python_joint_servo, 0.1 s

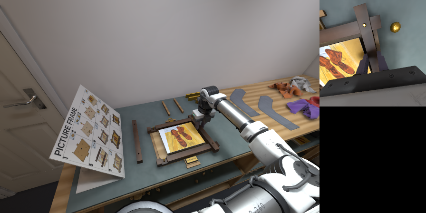R joints 92 91 -88 96 -90 92 3, 620 -381 902, 0 -2 -100, 0 -100 2, 25. Torso joints 625. Base. Camera 251 -25 1427, 74 -23 -64, -30 -96 0
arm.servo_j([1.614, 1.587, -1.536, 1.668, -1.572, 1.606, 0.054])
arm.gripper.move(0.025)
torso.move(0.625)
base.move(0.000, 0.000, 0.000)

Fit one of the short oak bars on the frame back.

arm.servo_j([1.626, 1.587, -1.530, 1.687, -1.576, 1.595, 0.053])
arm.gripper.move(0.000)
